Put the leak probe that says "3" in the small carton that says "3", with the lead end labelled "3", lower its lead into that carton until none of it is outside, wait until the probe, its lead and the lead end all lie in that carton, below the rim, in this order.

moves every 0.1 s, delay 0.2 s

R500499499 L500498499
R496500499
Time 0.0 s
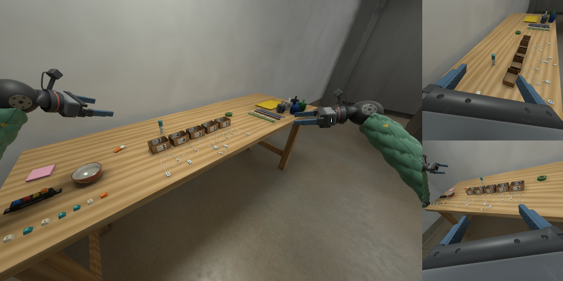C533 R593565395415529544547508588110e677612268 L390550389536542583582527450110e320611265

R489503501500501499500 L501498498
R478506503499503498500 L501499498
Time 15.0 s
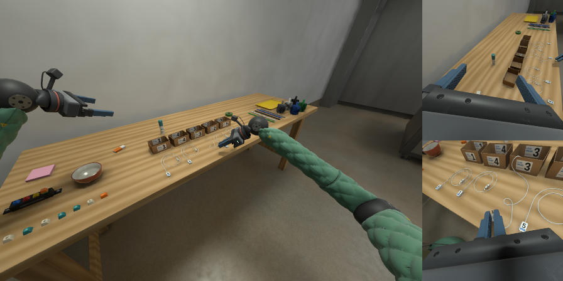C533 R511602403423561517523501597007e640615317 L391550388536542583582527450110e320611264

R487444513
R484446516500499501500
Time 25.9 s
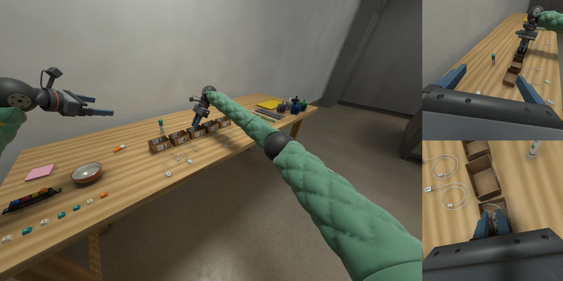C533 R474599445455584470445500584018e567576356 L392550388537542583582527450110e321610264

R522470512492500512540
R519475509493500510538
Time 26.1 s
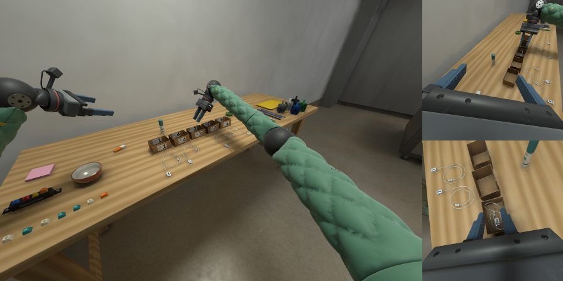C533 R478590448449579466445500584045e566572356 L392550388537542583582527450110e321610264

R514480505495500508526
R510485502497500505500
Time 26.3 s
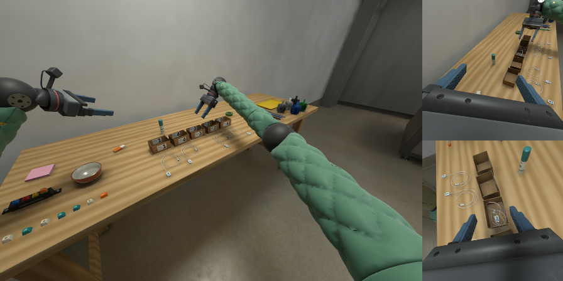C533 R483584451442572462445500584084e564568356 L392550388536542583582527450110e320610264

R507492500498500503500
hold
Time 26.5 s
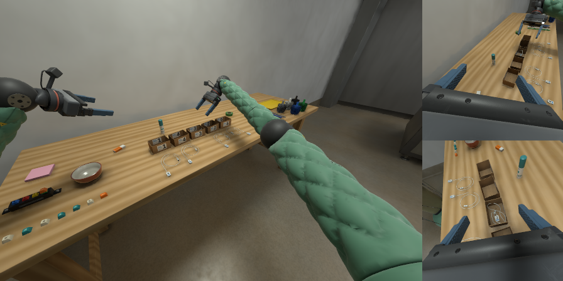C533 R486580453438567459445500584110e561564356 L392550388536542583582527450110e320610264

hold
hold
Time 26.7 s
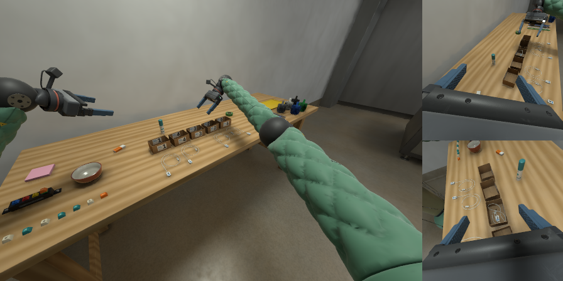C533 R487578454436564458445500584110e560562357 L392550388537542583582527450110e320610264

hold
hold
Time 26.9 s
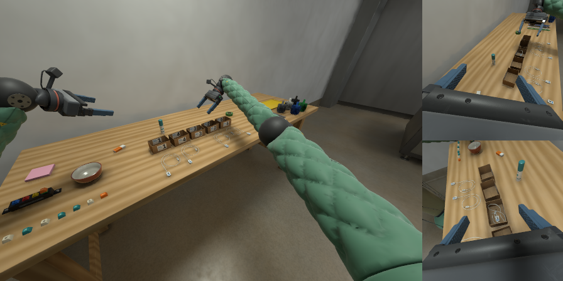C533 R487578454436564458445500583110e560562357 L392550388537542583582527450110e321610264

hold
hold
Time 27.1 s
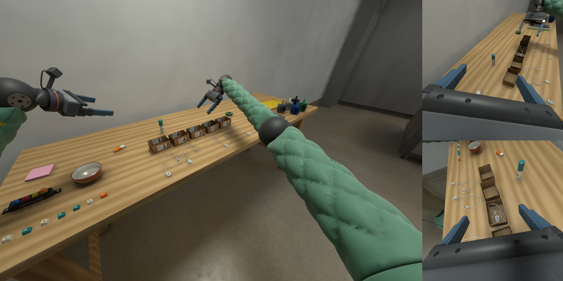C533 R487578454436564458445500583110e560562357 L392550388537542583582527450110e320610264

hold
hold
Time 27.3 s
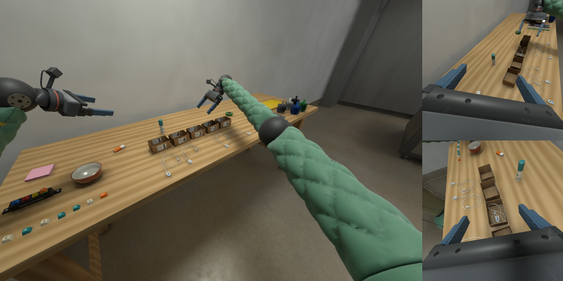C533 R487578454436564458445500583110e560562357 L392550388537542583582527450110e320610264

hold
hold
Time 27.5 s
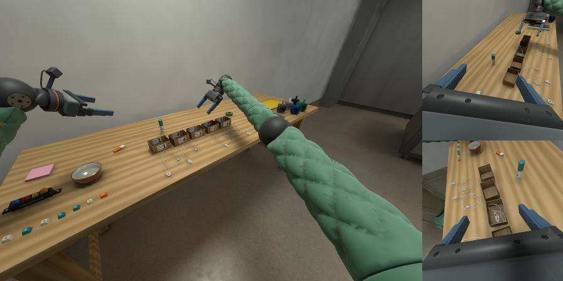C533 R487578454436564458445500583110e560562357 L392550388537542583582527450110e321610264

hold
hold
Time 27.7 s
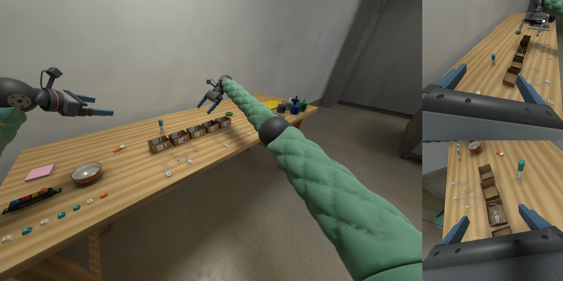C533 R487578454436564458445500583110e560562357 L392550388537542583582527450110e321610264

hold
hold
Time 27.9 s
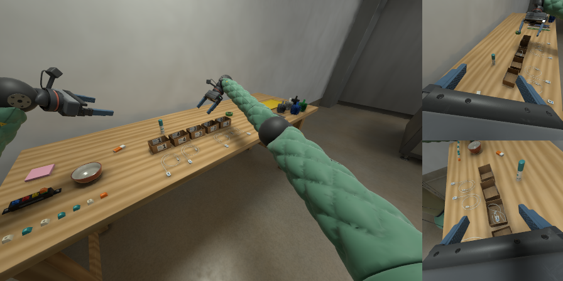C533 R487578454436564458445500583110e560562357 L392550388537542583582527450110e321610264

hold
hold
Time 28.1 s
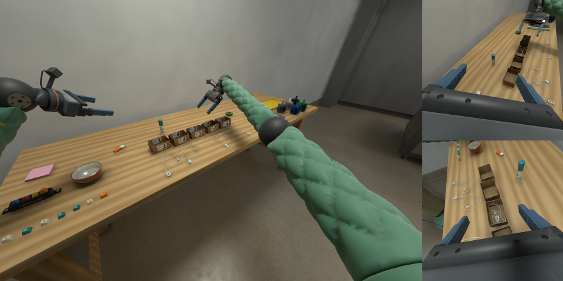C533 R487578454436564458445500583110e560562357 L392550388537542583582527450110e321610264

hold
hold
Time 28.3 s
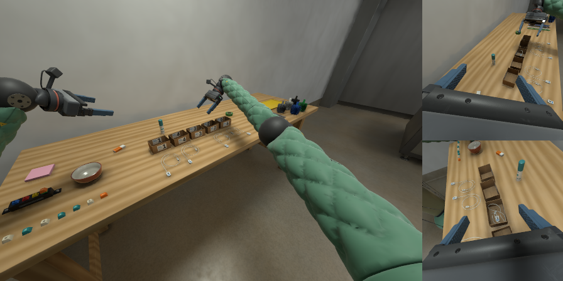C533 R487578454436564458445500583110e560562357 L392550388537542583582527450110e321610264

hold
hold
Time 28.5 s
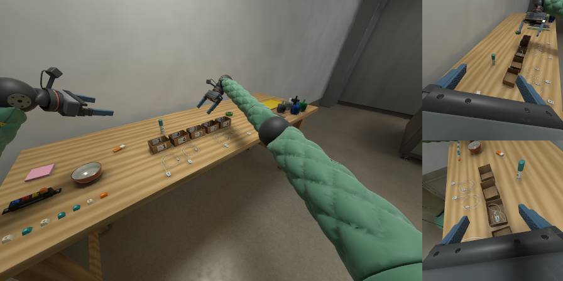C533 R487578454436564458445500583110e560562357 L392550388537542583582527450110e321610264

hold
hold
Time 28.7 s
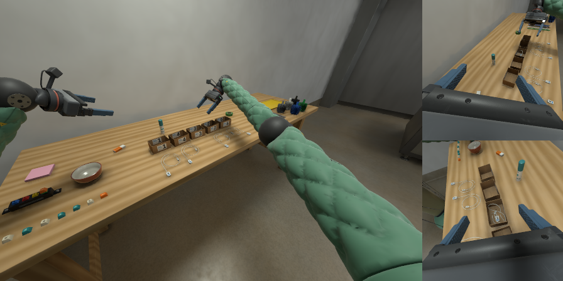C533 R487578454436564458445500583110e560562357 L392550388537542583582527450110e321610264

hold
hold
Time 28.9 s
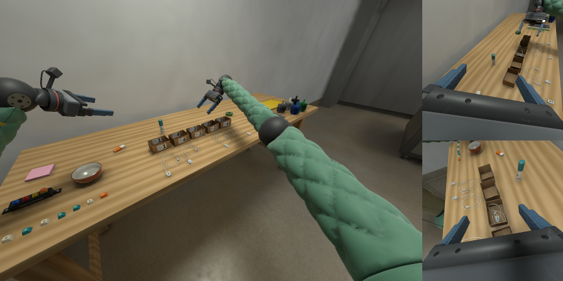C533 R487578454436564458445500583110e560562357 L392550388537542583582527450110e321610264

hold
hold
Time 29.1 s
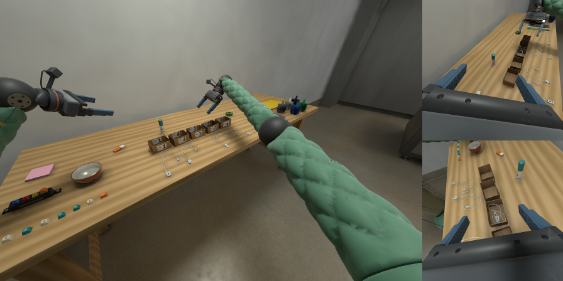C533 R487578454436564458445500583110e560562357 L392550388537542583582527450110e321610264

done
